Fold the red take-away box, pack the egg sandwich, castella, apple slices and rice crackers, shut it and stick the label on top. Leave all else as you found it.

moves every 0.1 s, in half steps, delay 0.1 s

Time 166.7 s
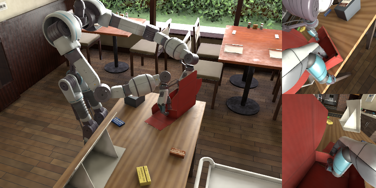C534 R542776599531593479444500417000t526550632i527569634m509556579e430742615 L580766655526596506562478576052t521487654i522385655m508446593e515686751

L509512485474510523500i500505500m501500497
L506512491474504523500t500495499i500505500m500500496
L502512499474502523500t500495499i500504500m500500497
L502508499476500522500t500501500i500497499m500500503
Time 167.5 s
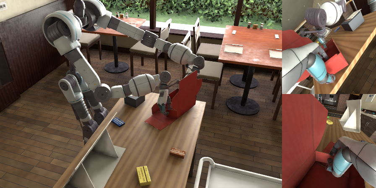C534 R542776599531593479444500417000t526550632i528569634m509556579e430742615 L580768651495596472566524571042t522482653i522393654m509446592e512694738

L500506496485500514500t500497500i500510500
L499504494489500512500t500497500i500511500
L497502495493500507500t500497500i500505500
L496502493494500506500i500504500
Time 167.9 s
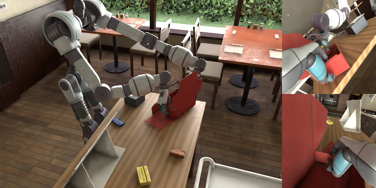C534 R542776599531593479444500417000t526550632i528569634m509556579e430742615 L579768650486591461562538568033t522479653i522406655m509446592e512695729

Lt500497500i500505500
L499504494499500503500t500497500
L502504499t500496500i500505500
R498514497 L503504501t500495500i501505500
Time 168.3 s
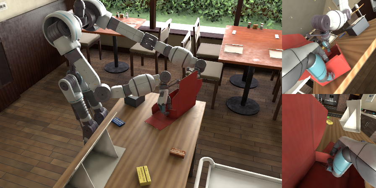C534 R542776599531593479444500417000t526550632i528569634m509556579e430742615 L578768649484590459561541567027t521475653i522411655m509446592e511695727

R498508497 L506506501i501505500
R498504497 L507506503t500496500i501504500
R498502497 L507504503t500496500i500504500
L505504504t500496500i499500500
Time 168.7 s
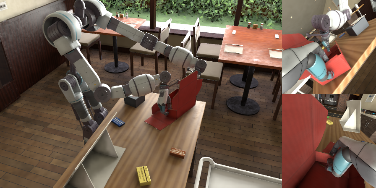C534 R542775599530593479444500417000t526550632i527569634m509556579e430742615 L579769650484590460562541567020t522470653i523415655m509445593e511694726

Lt500496500
Lt500496500
Lt499496500
Lt499496500
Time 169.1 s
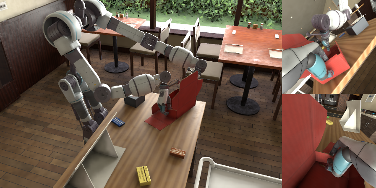C534 R542775598530593479444500417000t526550632i527569634m509556579e430742615 L579769650484590460562541567015t522466653i522414655m509445593e512694724

Lt500498499i501504499
Lt502485496i503518496m500500497
Lt503472490i505530490m500501496
Lt504467487i506533487m500501496
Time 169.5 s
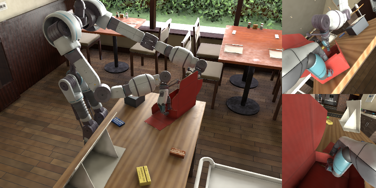C534 R542775598530593479444500417000t526550632i527569634m509556579e430742615 L579769650484590460562541567007t522460652i524421654m509445591e512693724

Li505529488m500500496
Lt502470488i502531487m500500496
L497502499t500471488m500500496
R499504494502502499500 L495502489500502500500t506471488m500500496
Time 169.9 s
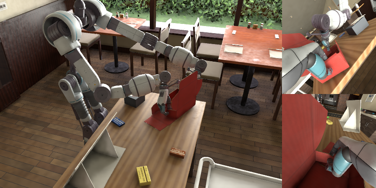C534 R542775598531593479444500417000t526550632i527569634m509556579e430742615 L579769650484590460561541568003t520457651i523423654m509446586e512694724

R495504489502504499500 L492502479500504500500i506530487m500500496
R489504483500504500500 L487502468498506501500
R487504480500504500500 L486502466m500500497
R488504481500504500500 L485502465500504500500
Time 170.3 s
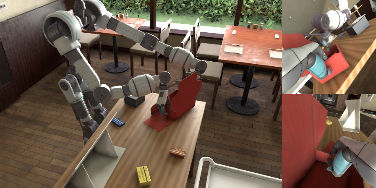C534 R540775596530593478442500419000t526550632i527569634m509556579e429743614 L578769646483590460563541566003t521457651i524423654m509446582e511692720

R492504486500504500500 L489502474500504500500m500499498
L492500484
hold
hold
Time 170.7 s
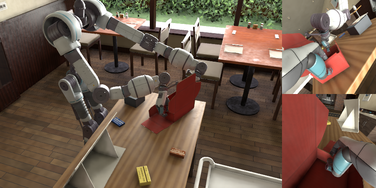C534 R539775594530593478440500420000t526550632i527569634m509556579e428743613 L576769641483590461564540565003t521457651i524423654m509445579e511691714

hold
Rt501509495i502490495
Rt499500500i500499500
Rt500499500i500501500
hold
Rt500499500i500501500
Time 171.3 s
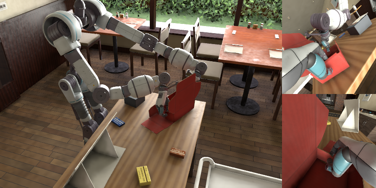C534 R539775594530593478440500420000t526549633i527569635m509556579e428743613 L576769641483590461564540565003t521457651i524423654m509445579e511692714

Rt500499500i500501500 Lt507471488m500499499
Rt500494500i499505500m500500501
R499500498t499489500i499510500m500499506
Rt498487500i498512500m500498509
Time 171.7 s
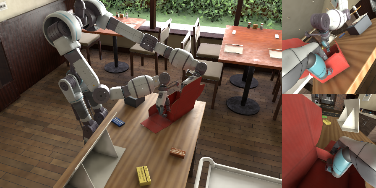C534 R539776594530593478440500420000t526547633i527572635m509556579e428743613 L576769641483590461565540565004t522457651i524423654m509444578e511692714

Rt498488500i498511500m500499509
Rt499489501i499510501m500500507
Rt499489503i498510502m500501505
Rt498489507i498510508
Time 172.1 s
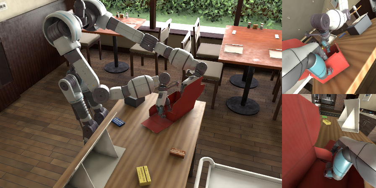C534 R539776593530593478440500420019t524531633i525587635m509554590e428743613 L576769641483590461564540565004t522457651i524423654m509444578e511692714

Rt496489511i498507510
Rt497490514i497510515
Rt499494511i498506510
hold
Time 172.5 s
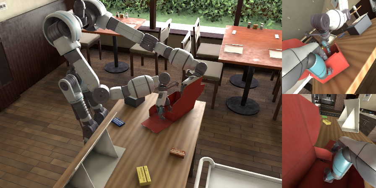C534 R539776593530593478440500420041t521516646i522600648m509555593e428743613 L576769641483590461564540565004t522457651i524423654m509444578e511692714

Rt501499502
hold
hold
Rt500499500
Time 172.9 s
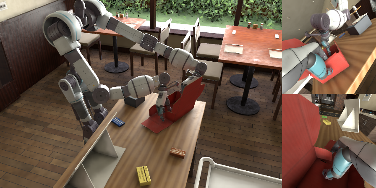C534 R539776593530593478440500420045t522514652i521603653m509555593e428743613 L576769641483590461564541565004t522457651i524423654m509444578e511692714

hold
R500500500
R500496500e503498493
R501488502e504500502
R500480500e502504522
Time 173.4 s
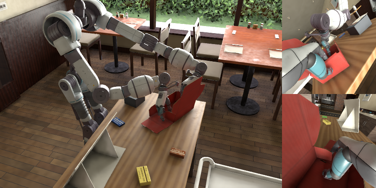C534 R539775594530593478440500420046t522513652i521603653m509555593e428743613 L576769641483590461565540565004t522457651i524423654m509444578e511692715

R494458506500498500500e497516559 Le501492490
R483428511501494502500e492522590
R472424515500486504500e483524582
R466442514498476508500e473522536 Lt507470488
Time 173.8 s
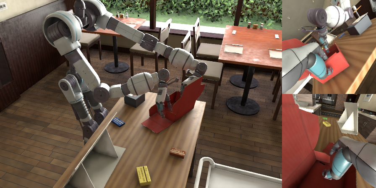C534 R538767594530593480442501419046t522513652i521603653m509555593e427745623 L576769641483590461565540565004t522457651i524423654m509444578e511691714

R467464511495468510500e464520494
R468478508496464512500e461518472
R470480509499464513500e461514463
R469482510500464512500e464510461
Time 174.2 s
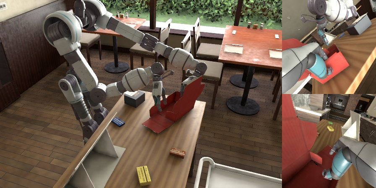C534 R531757597527595484460496408046t522513652i521603653m509555593e421750625 L576769641483590461564541565004t523457652i524423654m509444578e511692716

R470482512500464512500
R471482511500464512500
R471480511500464512500
R470482509500464512500
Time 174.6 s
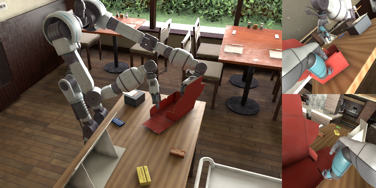C534 R524753600522597490485493401046t522513652i521603653m509555593e414752617 L576769641483590461565541565004t523457652i524423654m509444578e511692715

R470482509500464512500
R470480509500464512500e472498456
R476484508501472509500
hold
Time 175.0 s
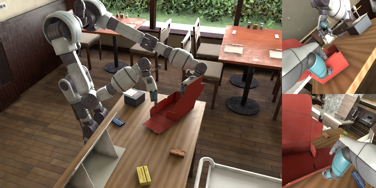C534 R518749602516599494512493401046t522513652i521603653m509555593e407752609 L576769641483590461564541565004t523457652i524423654m509444578e511692715

hold
R501500502
hold
hold
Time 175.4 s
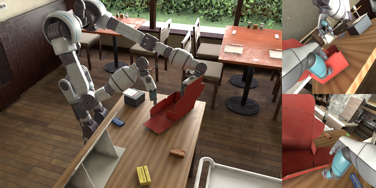C534 R517749603514599496518493402046t522513652i521603653m509555593e406752607 L576769641483590461565541565004t523457652i524423654m509444578e511692715

hold
R497500502
R495500503
R495500503
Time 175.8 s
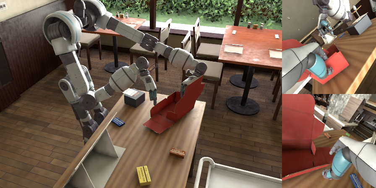C534 R516748603514599496517493402046t522513652i521603653m509555593e406752607 L576769641483590461565540565004t524457652i524423654m509444578e511692715

hold
hold
R500500500
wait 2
R500500500500498500500 B500501499
R502500499 B500502498
